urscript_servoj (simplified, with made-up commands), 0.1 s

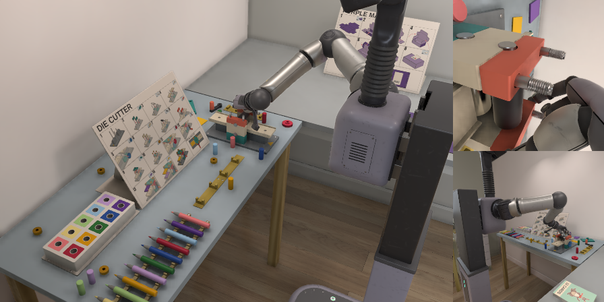R joints 107 50 49 112 -146 -82 61, 523 -274 99, 3 -72 -70, 100 3 1, 52, tips 12 -4 105, 13 82 106, 5 38 53, -8 36 46. Torso joints 764. Base. Camera -120 1081 1007, 38 -71 -59, -88 -47 0
servoj([1.8676, 0.8694, 0.8500, 1.9600, -2.5565, -1.4255, 1.0712])
rq_move(92)
set_thumb([0.012, -0.004, 0.105])
set_index([0.013, 0.082, 0.106])
set_middle([0.005, 0.038, 0.053])
set_ring([-0.008, 0.036, 0.046])
set_torso([0.764])
set_base([0.000, 0.000, 0.0000])

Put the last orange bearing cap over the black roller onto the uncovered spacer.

servoj([1.8674, 0.8695, 0.8498, 1.9587, -2.5571, -1.4245, 1.0708])
rq_move(74)
set_thumb([0.012, -0.008, 0.104])
set_index([0.013, 0.087, 0.104])
set_middle([0.005, 0.037, 0.058])
set_ring([-0.008, 0.034, 0.051])
set_base([0.000, 0.000, 0.0001])
